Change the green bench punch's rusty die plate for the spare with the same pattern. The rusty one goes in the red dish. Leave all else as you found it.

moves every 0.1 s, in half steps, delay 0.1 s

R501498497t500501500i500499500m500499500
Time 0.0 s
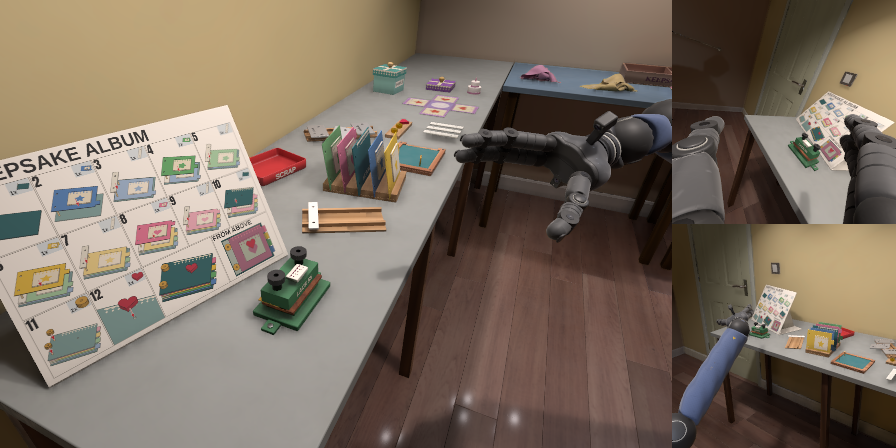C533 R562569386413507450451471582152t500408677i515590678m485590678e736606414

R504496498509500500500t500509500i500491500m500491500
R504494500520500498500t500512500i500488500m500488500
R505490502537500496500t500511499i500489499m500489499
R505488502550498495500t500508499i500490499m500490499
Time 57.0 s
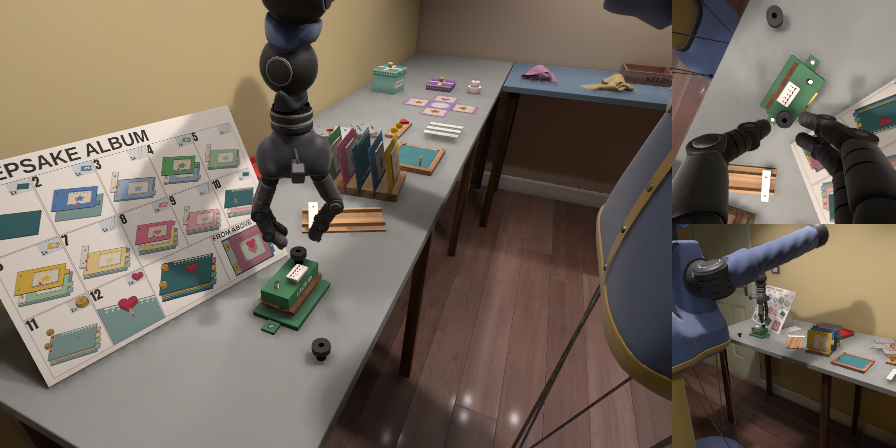C533 R484598396500600500401500490033t500472676i515527678m485527678e527473486

R504526498500516500500t500503500i500498500m500498500
R504524498500510500500t500509497i500493498m500493498
R501520497501504502500t500500501i500500501m500499500
R501510497t500509497i500492498m500492498
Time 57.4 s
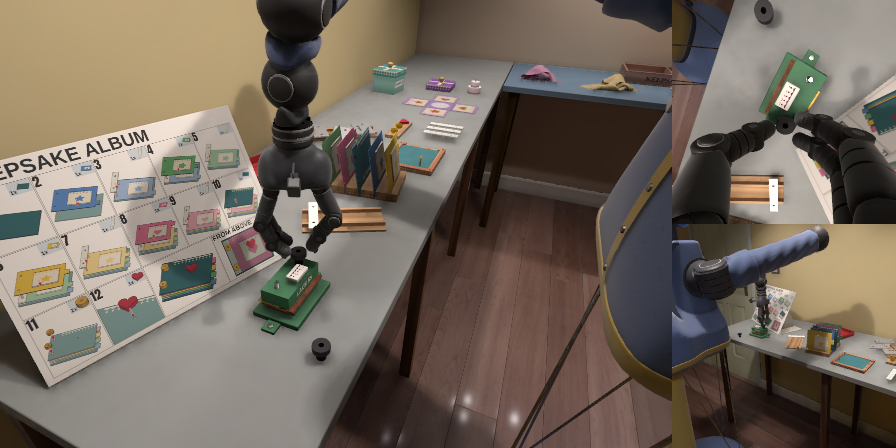C533 R484603396501600500400501499020t500479674i515522677m485521677e526478486

R501504497t500500502i500498501m500498501
Rt500497502i500498501
Rt500500501i500501501
R501500497t500501499m500501500
Rt500505499i500498500m500499500
hold
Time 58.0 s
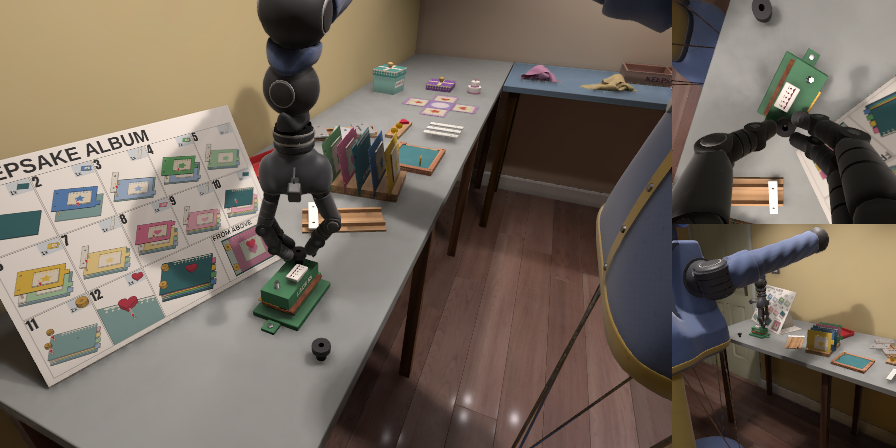C533 R484605396500600500400500499015t500481675i515518677m485518677e526479486

hold
R499500498500474500500i500498499m500498500
R500500500500444500500e503490501
R500500500500420500500t500504499m500498500
R500500500500406500500i500499500e502476492
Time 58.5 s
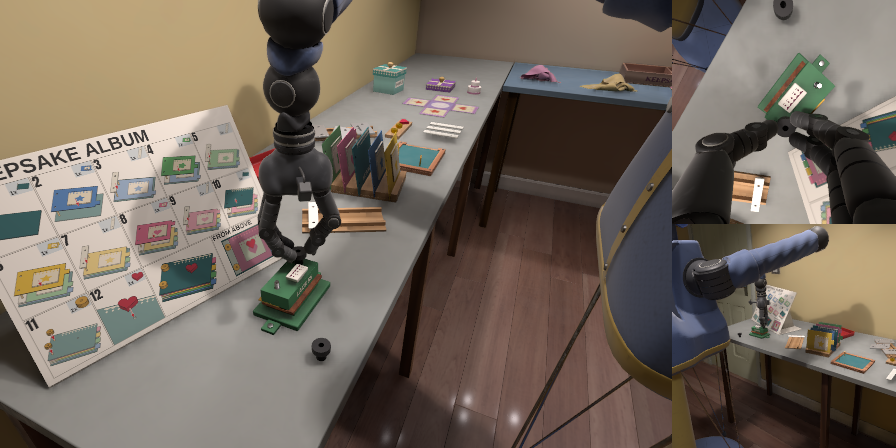C533 R484605396500600500404500474014t500481676i515517677m485518677e526478486

R499500498499400498500
R497500499499398498500e501476490
R497500499500400500500
R497500499500398500500
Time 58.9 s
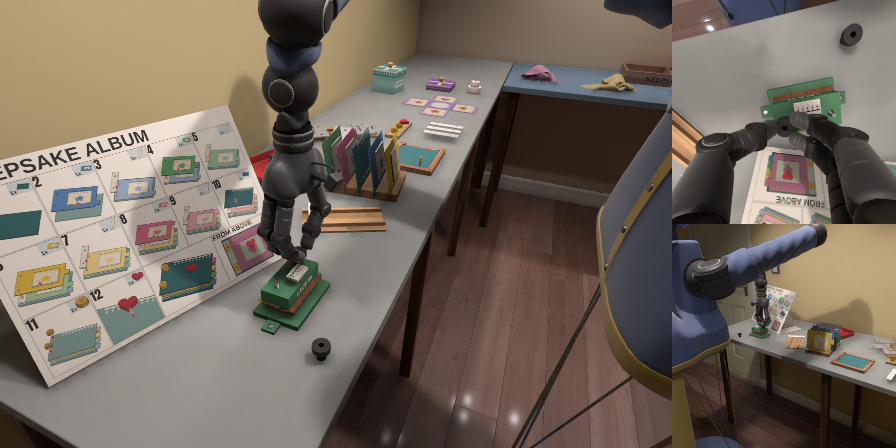C533 R484604397500600500444500417014t500481676i515517677m485518677e526472484

R498500496500398500500e500476488
R496500497500398500500
R498500496500398500500e500476488
R498500496499400498500
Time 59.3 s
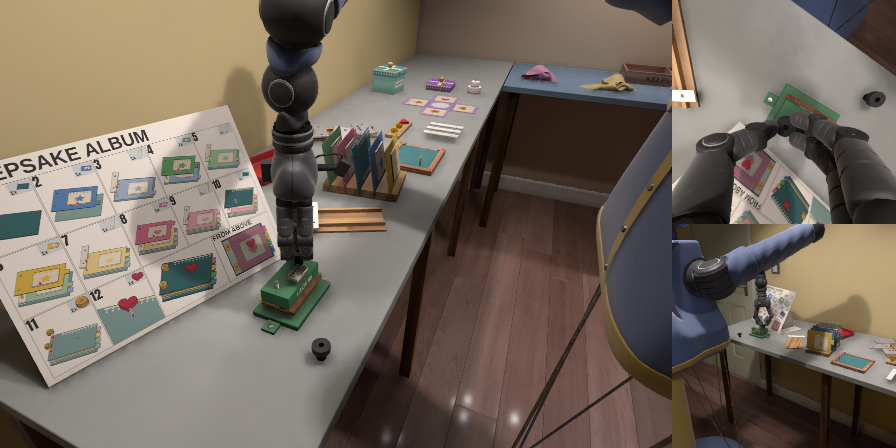C533 R484604397500600500504500400014t500481676i515517677m485518677e526467481

R497500495499398498500m500498499e500478487
R497500495498398501500e502472483
R499500494498398501500
R499500494500400500500i500499500
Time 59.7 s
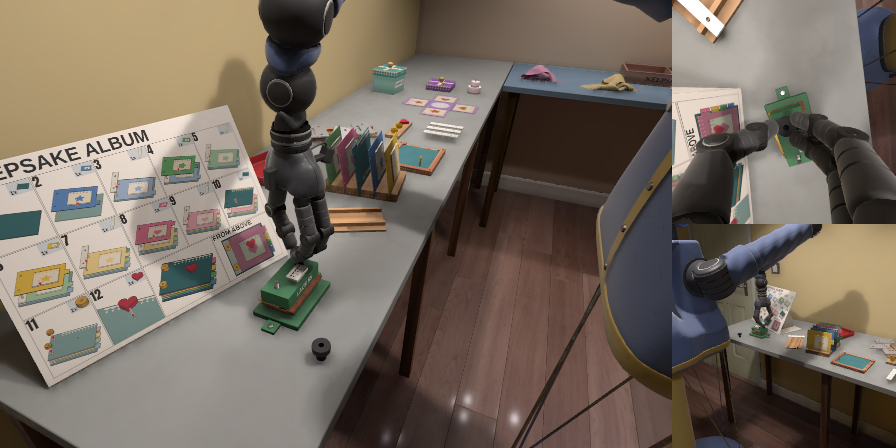C533 R483604397500600500575500434014t500482676i515518678m485518677e526461477

R499500494500400500500e498478480
R501500493500400500500
R501500493500396500500e500474479
R502500495499394498500m500497499
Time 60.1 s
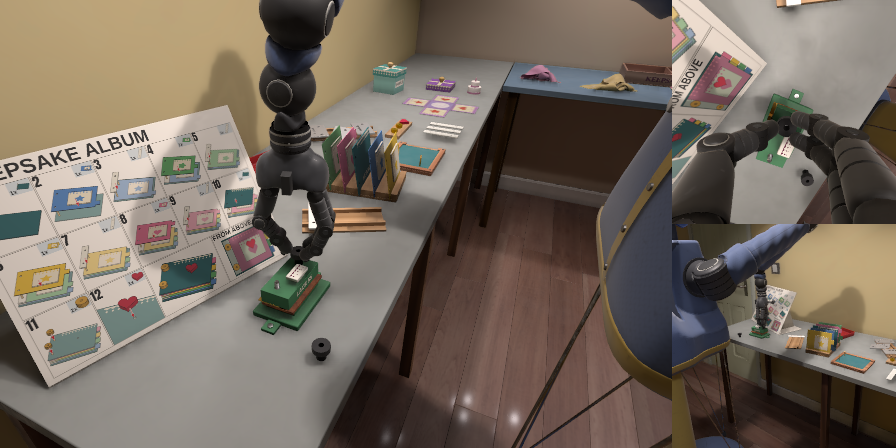C533 R483604396500600500600500500014t500482676i515518678m485518677e526455473

R503500494499394498500e499476478
R503500494500394500500e500472475
R504500495500396500500
R504500495499394498500e502474478
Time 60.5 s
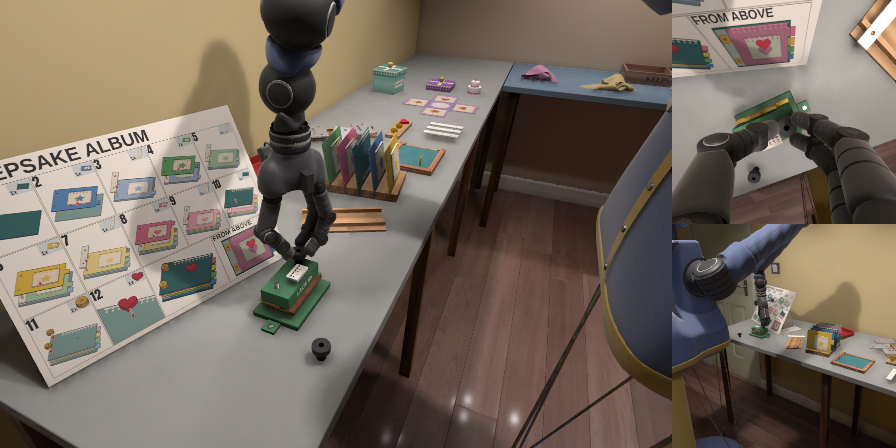C533 R483604396500600500579500561014t500482676i515518678m485519677e526449467

R504500495499394498500
R505500497500394500500e503472471
R504500498500394500500
R504498498499394498500e503474471
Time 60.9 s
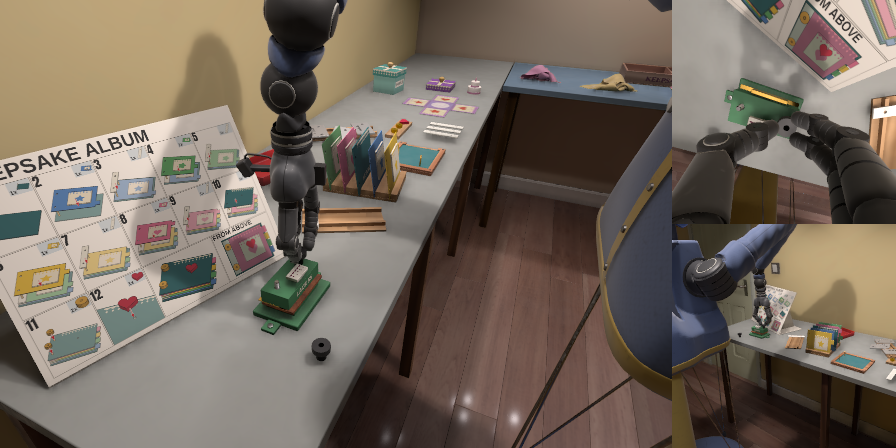C533 R483604395500600500505500600014t500482676i515518678m485518677e527443461

R504500498499396498500
R503500501500396500500e502474470
R503500501500396500500
R502500499500404500500t500502499i500499500m500499500e499500498
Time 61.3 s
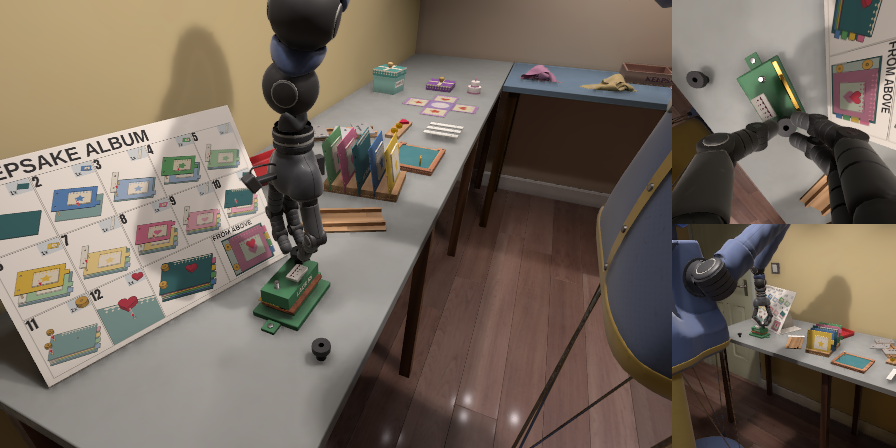C533 R484604395500600500436500577014t500482676i515518678m485518677e528437455

R500500500499420498500t500500499i500501500m500501500e500512516
R500500500499468498500t500498500i500502500m500502500
R499498498500526500500t500497500i500504500m500504500
R500496496501570502500t500496500i500505500m500505500e494548556
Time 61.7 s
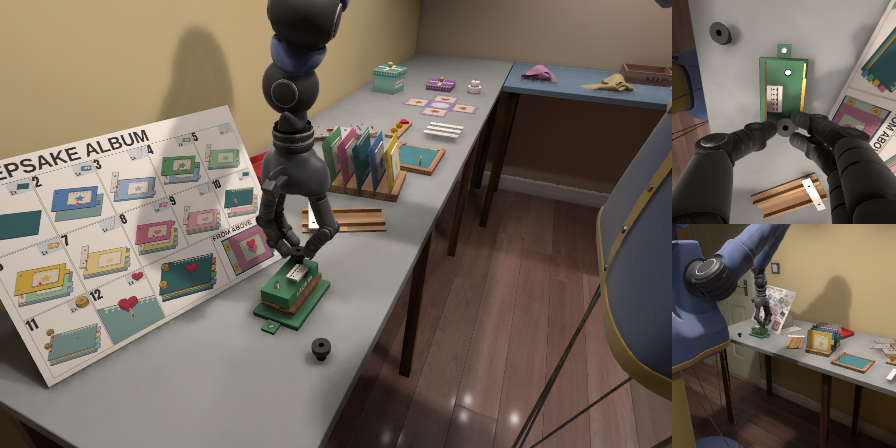C533 R484604396500600500411500545016t500480676i515519678m485519677e528436455

R500494496501592502500i500504500
R499496498500604500500t500497500i500503500m500501500
R500496496500606500500t500498501m500501501
R500498496502604499500t500498501m500501501
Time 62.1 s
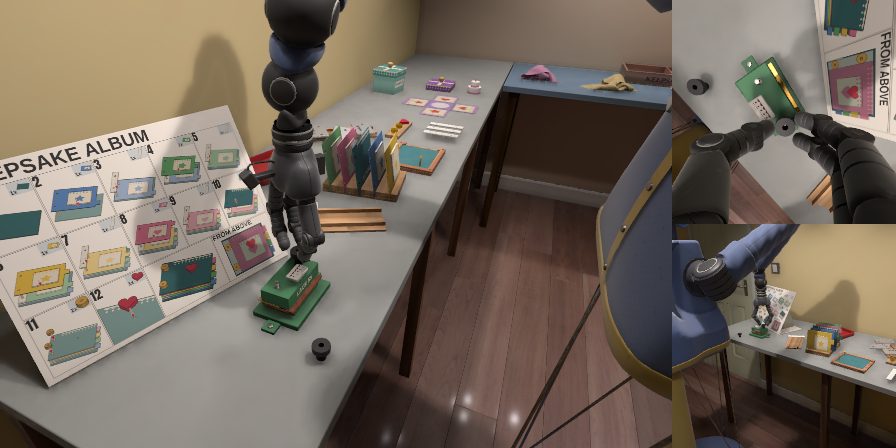C533 R483604396500600500458500591025t500476676i515523678m485523677e527445465

R500498496502604499500
R498498496501604502500m500501500e496534525
R499500498501604502500
R499498498501604502500
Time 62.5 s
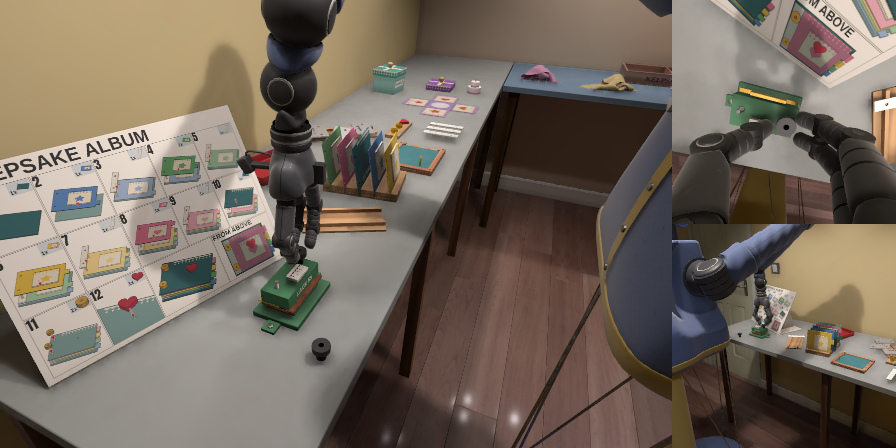C533 R483604395500600500532500595027t500475677i515524678m485524678e527452471

R500500500502606499500e496536523
R499498498500604500500
R501498497500602500500e499530519
R502498499502600499500
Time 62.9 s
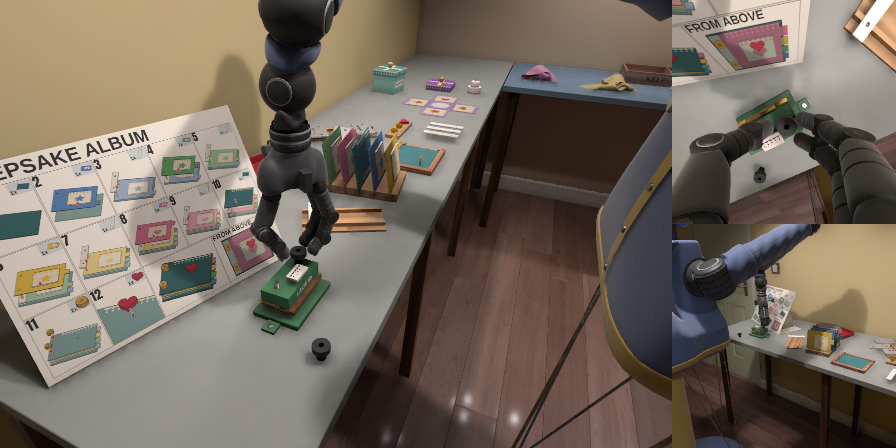C533 R483604396500600499588500547027t500475677i515524678m485524678e526459476

R500498500502600499500
R500498500501600502500e499530519
R500498500501600502500
R504498498500598500500e500530516
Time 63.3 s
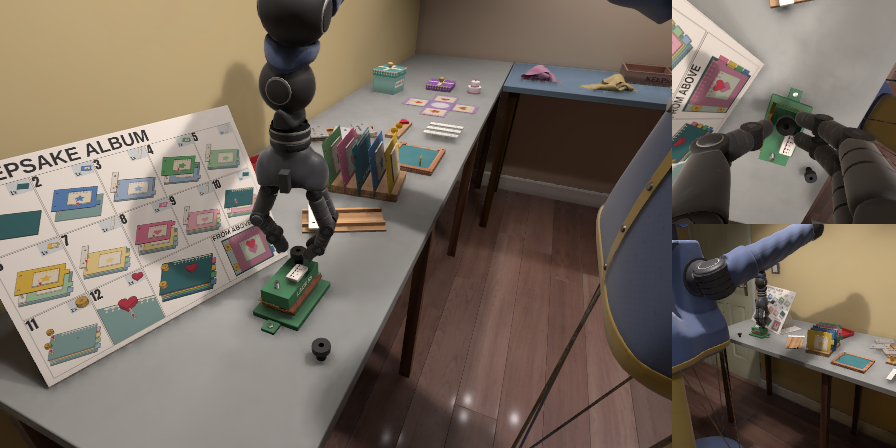C533 R483604396500600500597500477027t500475677i515524678m485524678e526464480

R504500498502598499500
R502498499502596499500e500524512
R502498499500596500500
R502498499501594502500e501508506
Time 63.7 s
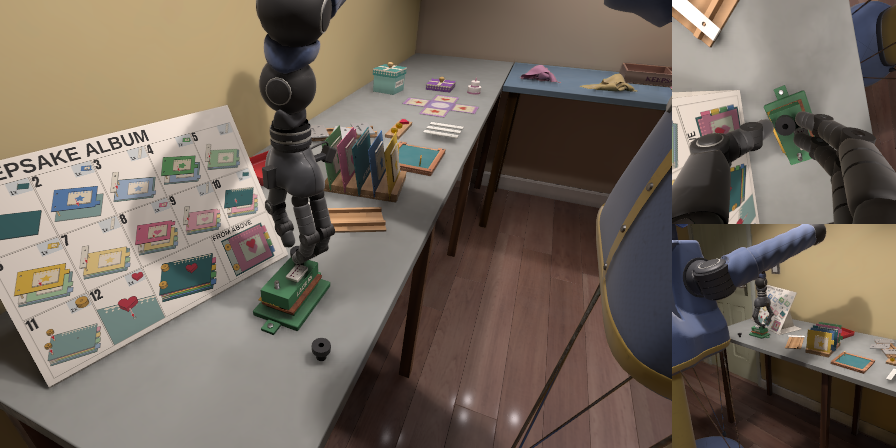C533 R483604397500600500559500419027t500475677i515524678m485524678e526469482

R504498498501596502500
R503498496502598499500e498514505
R503498496500600500500
R503498496500598500500
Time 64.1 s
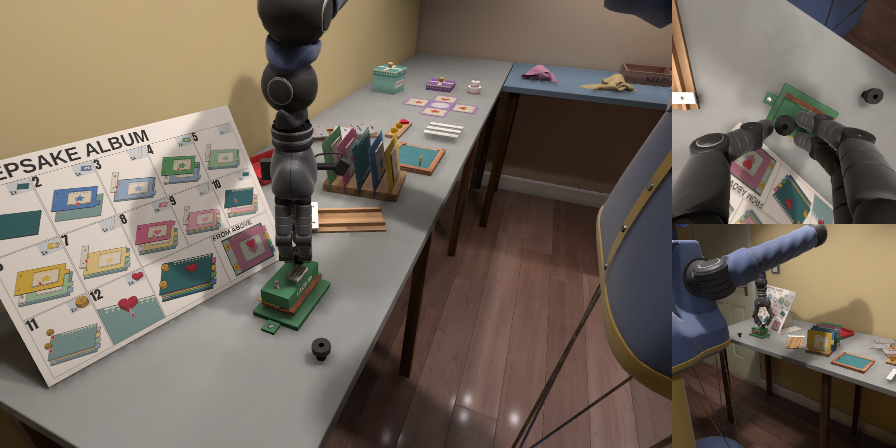C533 R483604397500600500493500400027t500475677i515524678m485524678e526472484

R504498498500600500500e500530513
R504498498502600499500
R503498494501600502500e499528510
R503502494501600502500
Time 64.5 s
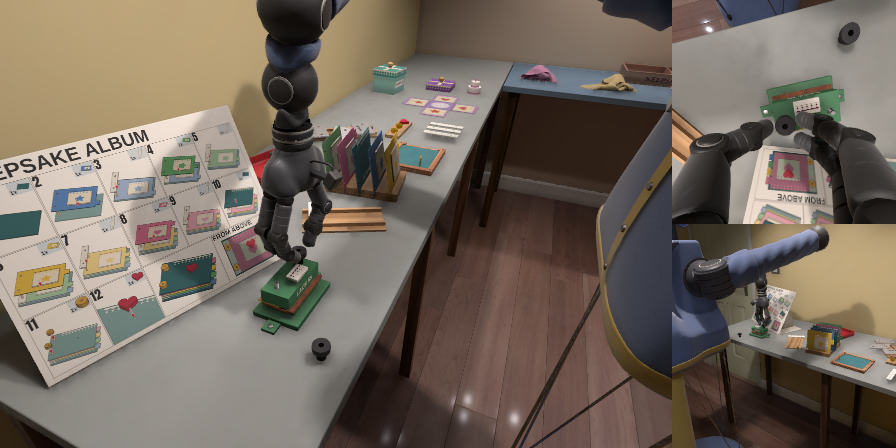C533 R484604396500600500429500430027t500475677i515524678m485524678e526477486

R503502496500596500500t500505500i500496500m500496500e500514504
R503502496500586500500e500482491
R500500496500570500500t500505500i500496500m500496500e500478491
R500498496500540500500t500501500i500499500m500500501
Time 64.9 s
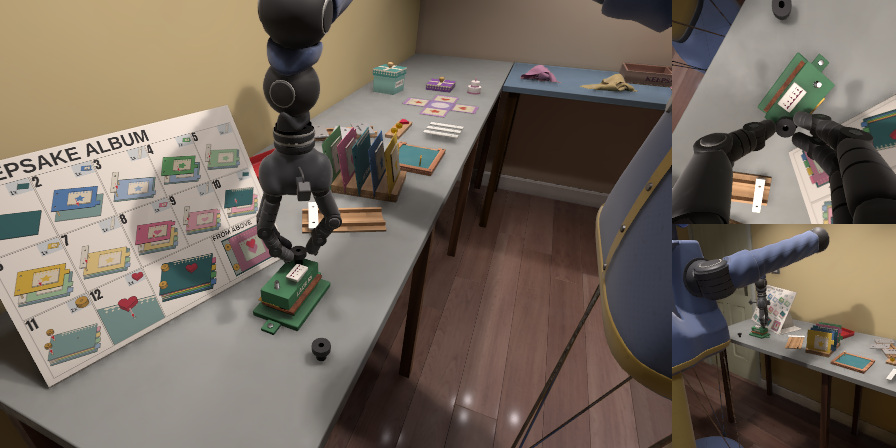C533 R484605396500600500401500488020t500478677i515521678m485521678e526479486

Rt500506498i500496499m500496499
Rt500513495i500492497m500491497
Rt500514494i500491496m500490496
R501498497500492500500t500514494i500492497
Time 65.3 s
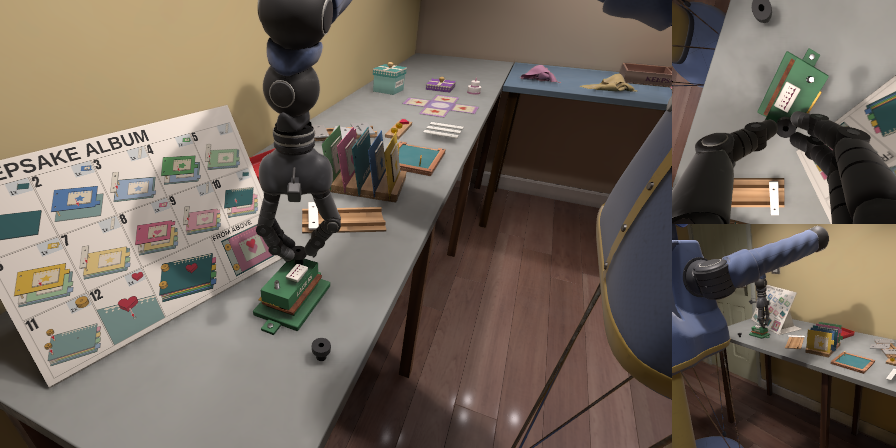C533 R484605396500600500400500500015t500480676i515518677m485519677e526478486

R499496498500468500500t500514495i500492498m500491497
R499496498500442500500t500514495i500491498m500490497
R499496498501420502500t500515494i500491497e502484495
R499498498500406500500t500513495i500492497m500492497e501474490
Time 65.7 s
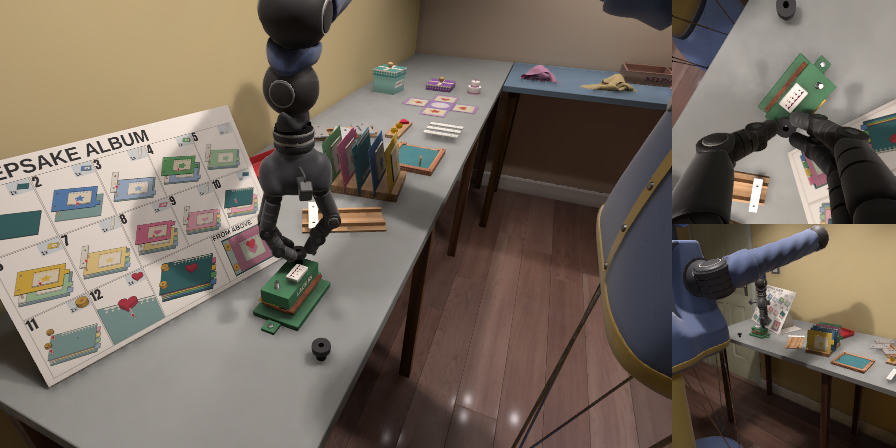C533 R484605396500600500404500472014t500481676i515517677m485518677e526477486

R499498498500400500500t500512496i500494498m500493498
R496496497500398500500t500510496i500495498m500494498e501476490
R497498499500400500500i500496498m500495498
R498498496500400500500t500509497i500497499m500496499e501476490
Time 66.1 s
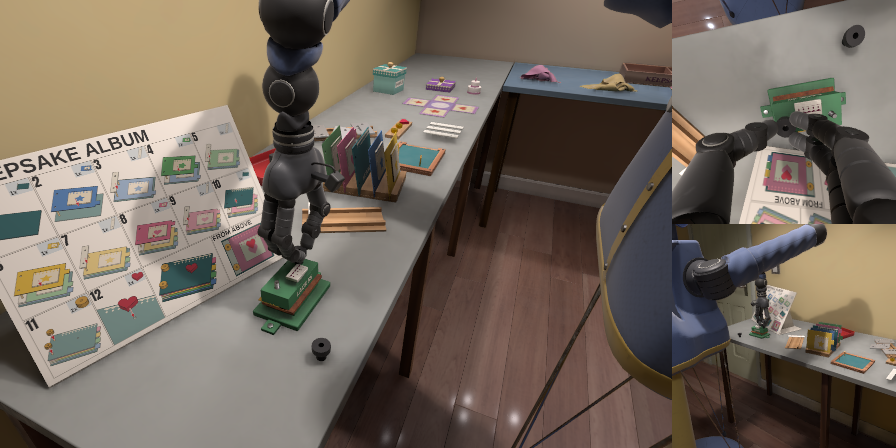C533 R484605397500600500439500421014t500481676i515517677m485518677e526471483

R498498496500398500500t500508497m500497499
R498498496500398500500m500496499e500472484
R497498495500398500500
R497498495498398501500e502476487
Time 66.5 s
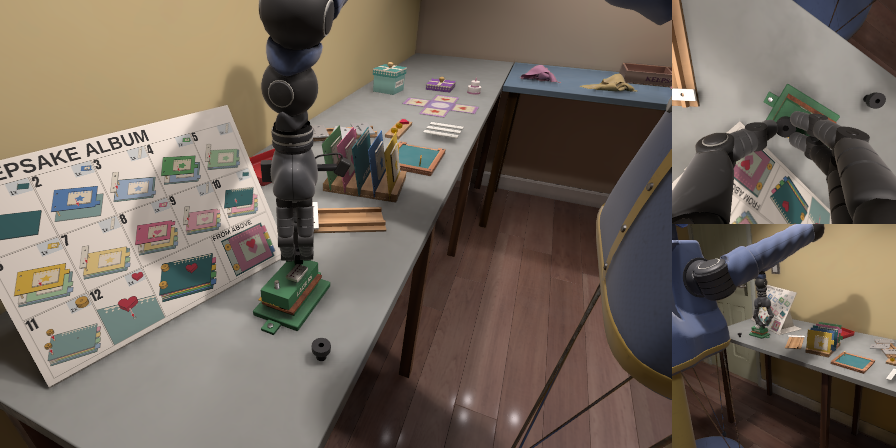C533 R483605397500600500514500401015t500481676i515517677m485518678e526466480

R497498495497398499500
R497498495500398500500e500476484
R499498494500398500500
R499498494500398500500e499472478
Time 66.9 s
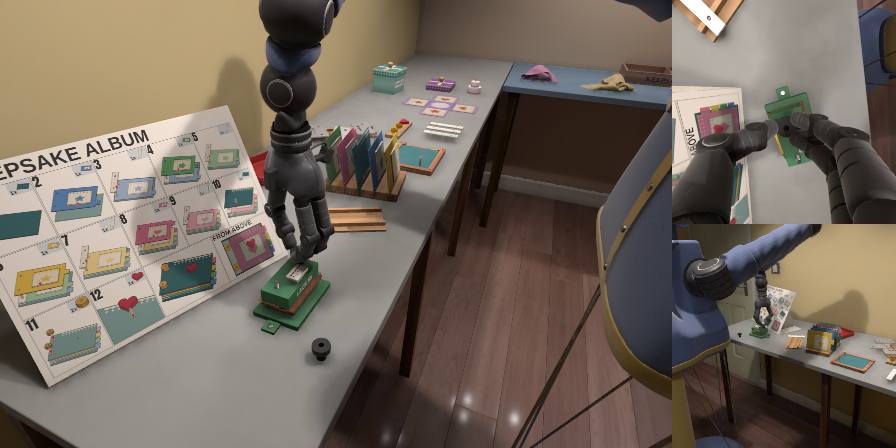C533 R483605397500600500577500436015t500481676i515518677m485518678e526460477

R499498494500400500500
R501498493500398500500
R501498493500396500500e500474479
R502498495499394498500
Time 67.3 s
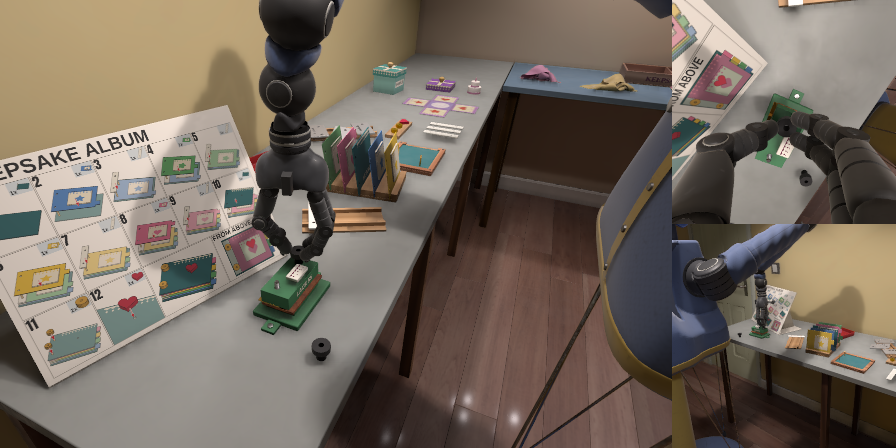C533 R483604396500600500600500493015t500481676i515518677m485519678e526454472

R503498494499396498500t500506498e501472477
R503498494498394501500
R504498495498394501500e503472476
R504498495500396500500
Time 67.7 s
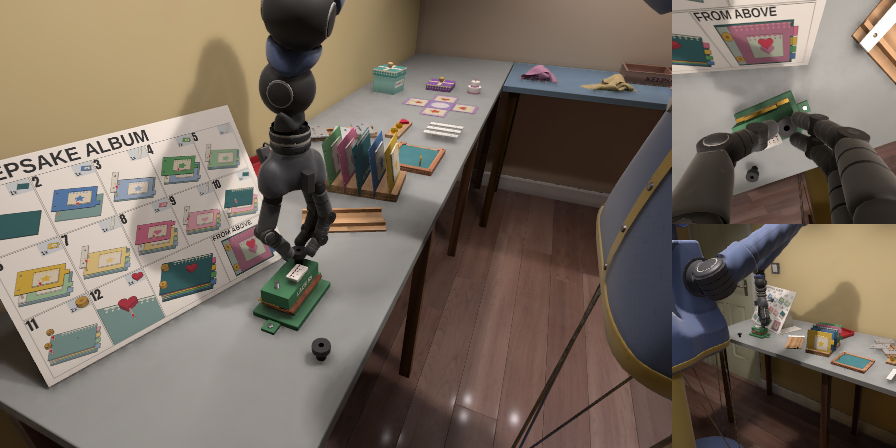C533 R483604396500600500571500570015t500482676i515518678m485519678e526448466

R503498496500396500500e502472470
R504498498499396498500
R504498498499396498500t500505498m500496498
R504500498500396500500e502476470
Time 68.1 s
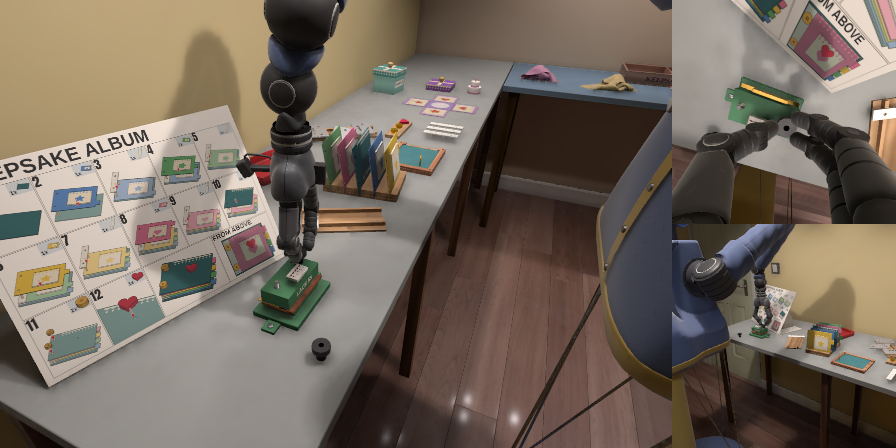C533 R483604395500600500503500600015t500481676i515518677m485519678e527441460

R502498499500396500500i500496499
R502498499500396500500t500506498i500495499m500495499
R502498499500396500500t500507498e501478472
R503498501500408500500t500503499i500498499m500498499e500498500
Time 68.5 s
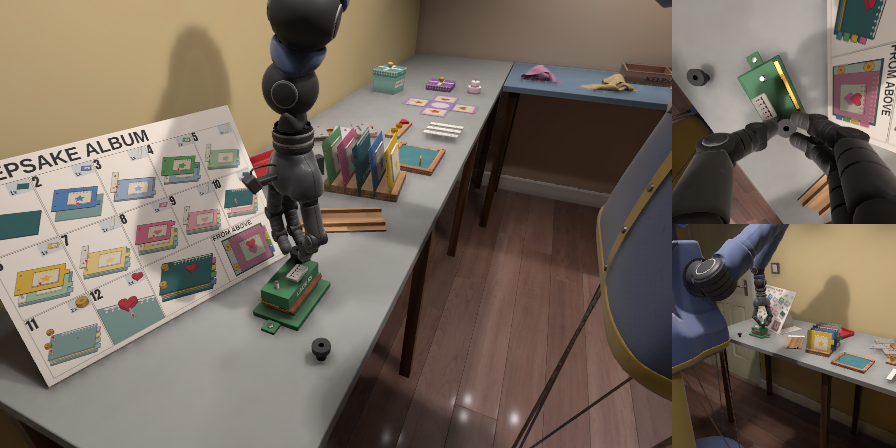C533 R484604395500600500434500575015t500481676i515518677m485519677e528436453

R502498499499424498500t500499500i500501500m500501500e499512514
R500498500499472498500t500498500i500503500m500502500
R499496498500528500500t500497500i500504500m500504500
R500496496501572502500t500497500i500504500m500504500e493556566
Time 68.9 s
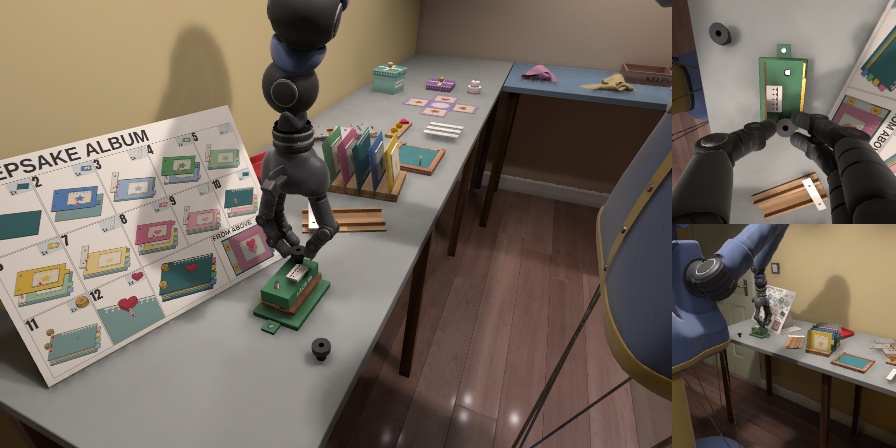C533 R484604396500600500410500543017t500479676i515518677m485519678e528435454

R499496494501590502500i500503500m500502500e491590596
R499498498500598500500t500498500i500502500m500501500
R499498498502600499500t500498500i500502500m500501500
R499496494503602501500
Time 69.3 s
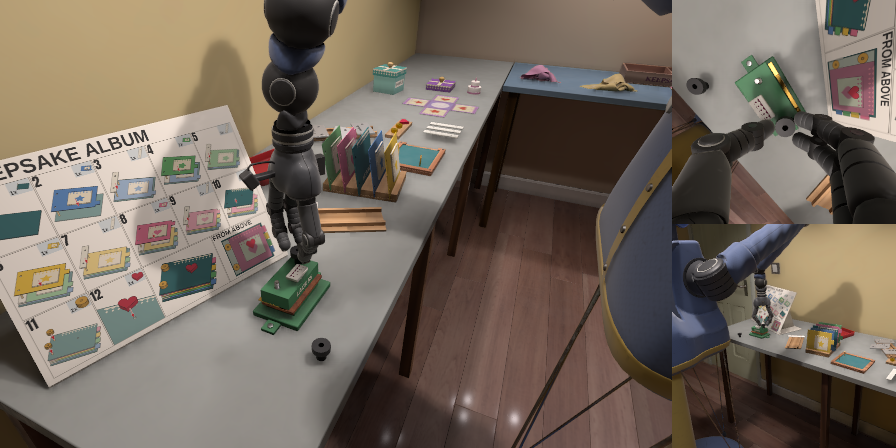C533 R483604396500600499458501591024t500476677i515523677m485523678e527448468

R501498493503602501500m500501500
R500498496501602502500m500501500
R500498500500602500500e497532524
R500498500500602500500
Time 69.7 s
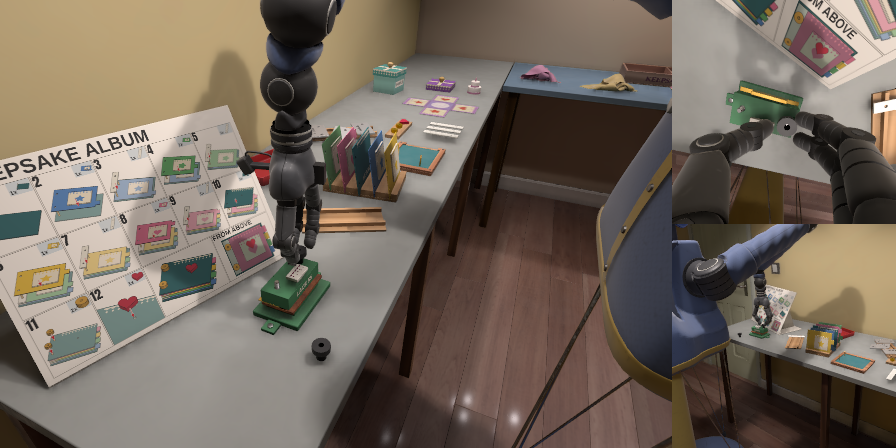C533 R483604395500600500521500598027t500475677i515524678m485524678e526455473

R499498498500598500500
R499500498501600502500e499532519
R499498498501600502500
R501498497502600499500
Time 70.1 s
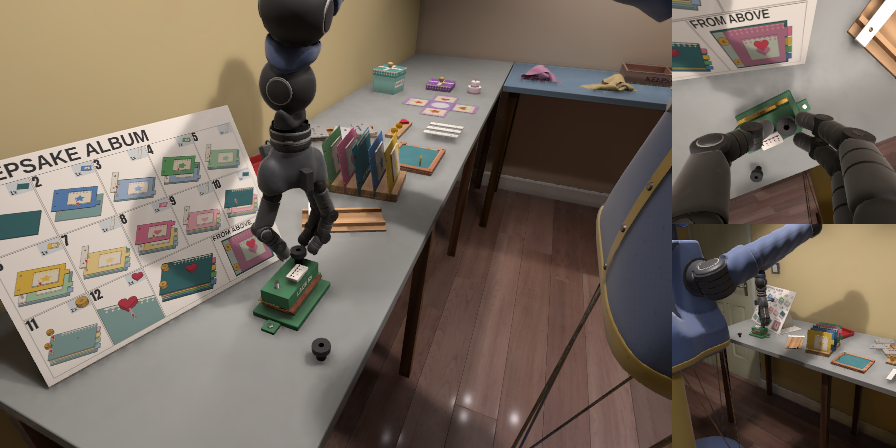C533 R483604396500600500586500552027t500475677i515524678m485524678e526461478

R500498500502600499500e498530517
R500500500500600500500
R502498499501598502500e501528518
R502498499501598502500
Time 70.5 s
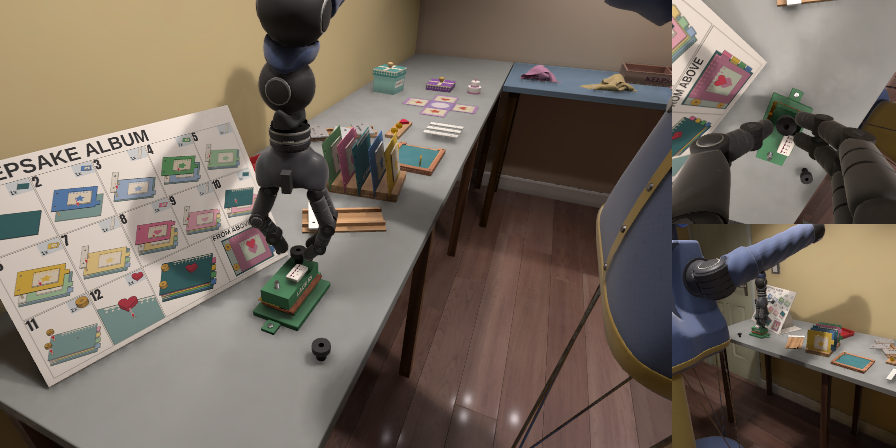C533 R483604396500600500598500482027t500475677i515524678m485524678e526467481

R502498499502594499500e500522512
R502500499500594500500e501508506
R502498499500596500500e502504504
R504496498500598500500
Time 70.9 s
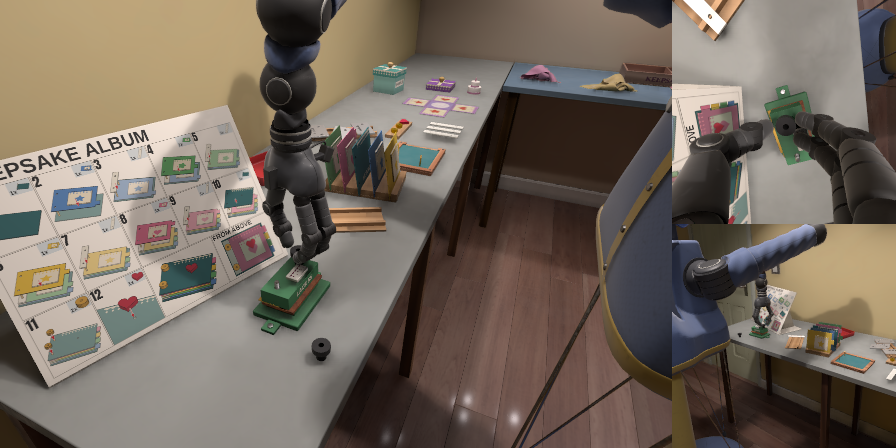C533 R483604397500600500564500423027t500475677i515524678m485524678e526471483

R504498498502598499500
R504498498502600499500e498530513
R503500496500600500500
R504498498501600502500e501524511
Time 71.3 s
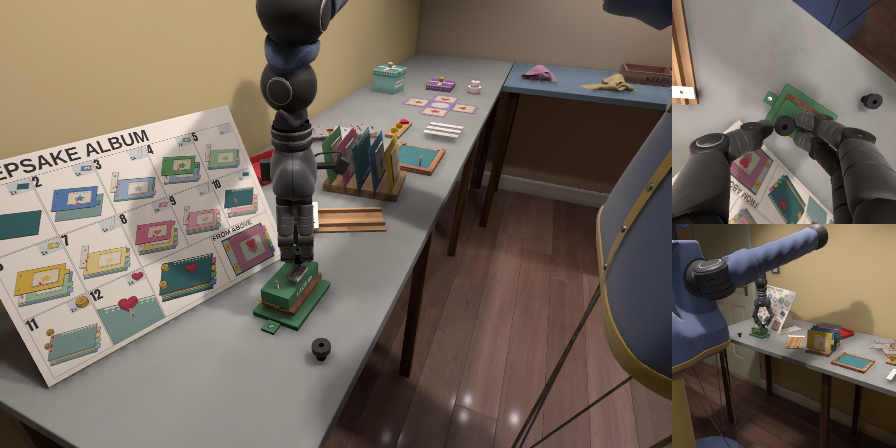C533 R483604397500600500498500400027t500475677i515524678m485524678e526475485

R504498498501600502500
R503496496502600499500e498522505
R503498496500600500500
R502500495500598500500
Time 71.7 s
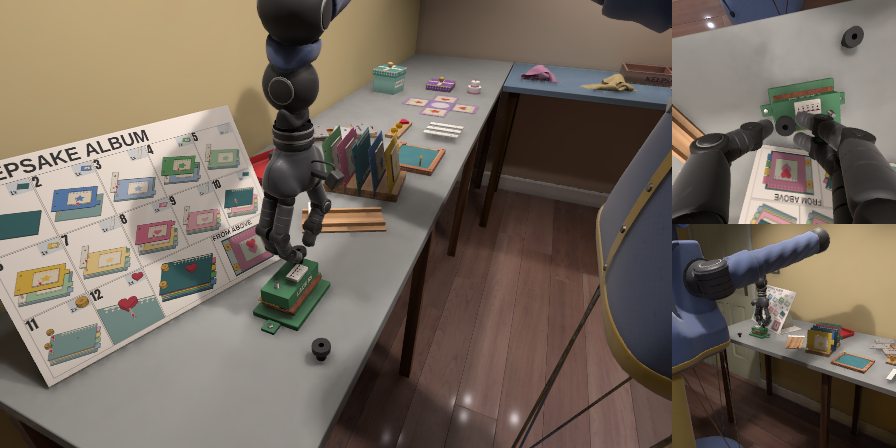C533 R484604397500600500432500426027t500475677i515524678m485524678e526480487

R503502496500598500500t500502500i500499500m500498500e499524507
R502502495500590500500t500505500i500496500m500496500e498488492
R502500495503578501500e497478490
R502498495501548502500t500504500i500496500m500496500
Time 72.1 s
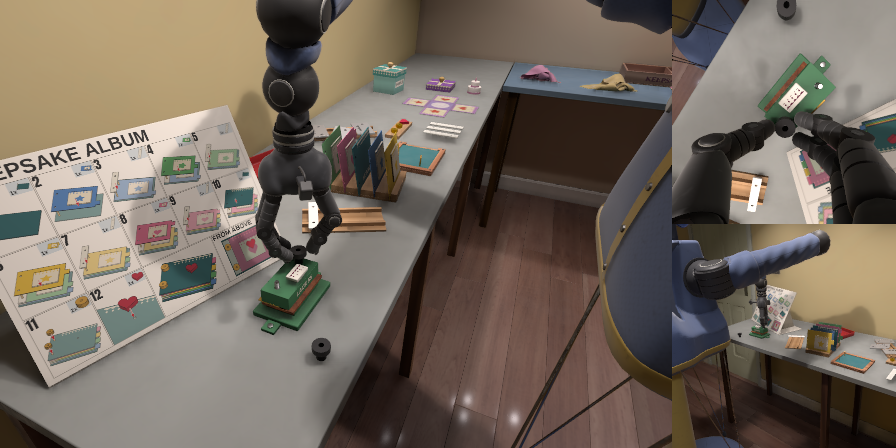C533 R484605396500600500401500484022t500477677i515522678m485522678e526482488

R501500497500520500500t500502499i500501500m500499500
Rt500509496i500495498m500495498
R501498497t500517493i500489496m500489496
R501498497500498500500t500521491i500486495m500485494
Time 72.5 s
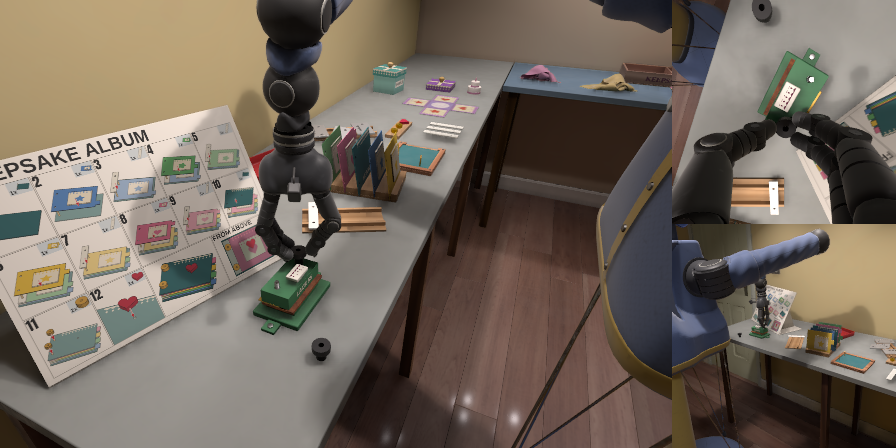C533 R484605396500600500400500499017t500479676i515519677m485519677e526481487

R499498498500478500500t500521491i500487495m500485494e502492499
R499498498500450500500m500485494
R499496498500424500500t500519492i500488496m500486495
R499498498500408500500t500518492i500489496e503480496
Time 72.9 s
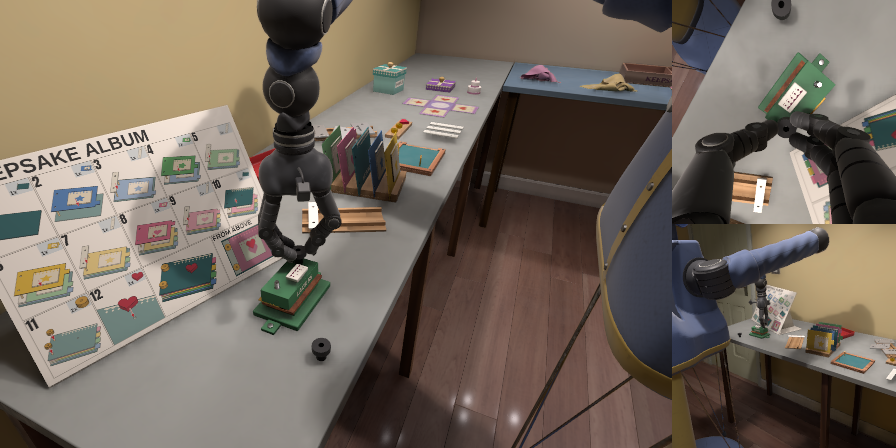C533 R484605396500600500403500477014t500481675i515517676m485518677e526479486

R497498499498400501500t500518493m500487496
R496496497498398501500t500517493m500488496e502476492
R498498496500398500500i500491497
R498498496500398500500t500516494m500489496e500474488
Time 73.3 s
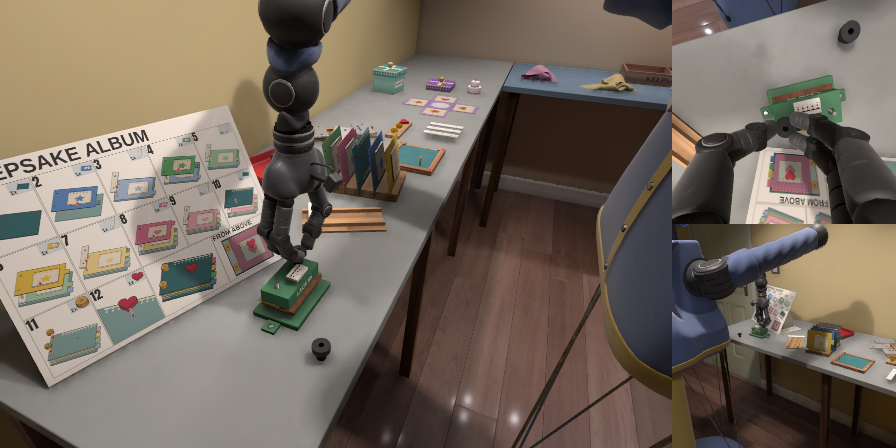C533 R484605397500600500441500419014t500481676i515517676m485518677e526475485

R496498497500398500500t500515494i500492497m500490496
R498498496500400500500e501476490
R497498495498398501500t500514495m500491497
R497498495498398501500i500493498e502476487
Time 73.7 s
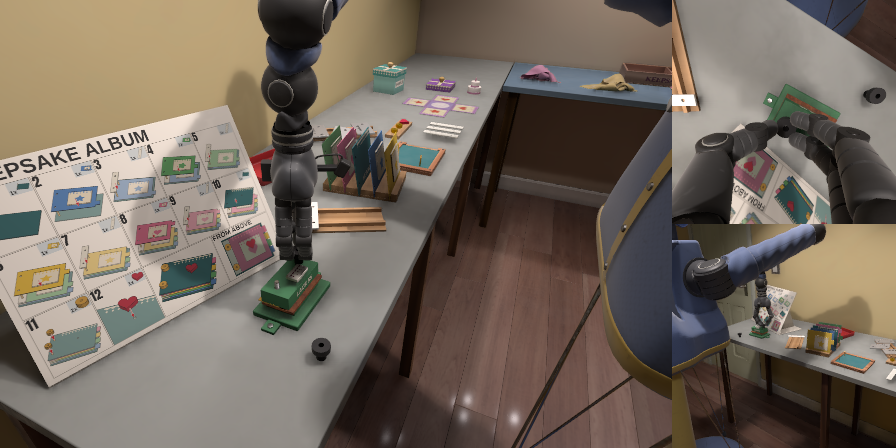C533 R484605397500600500500500400014t500481676i515517677m485518677e526469482

R497498495500398500500
R497498495500398500500t500513495m500492497
R499498494499398498500t500512495e499474482
R499498494500398500500t500511496i500493498
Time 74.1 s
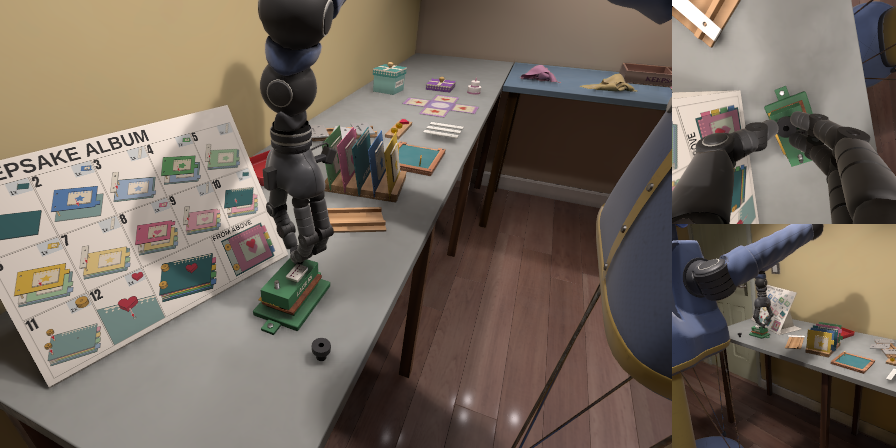C533 R483605397500600500573500431014t500481676i515518677m485518677e526464479

R501498493498398501500i500494498m500492497
R501498493498400501500t500510496m500493497e501478486
R501498493499398498500m500493498
R501498493500396500500e500470475
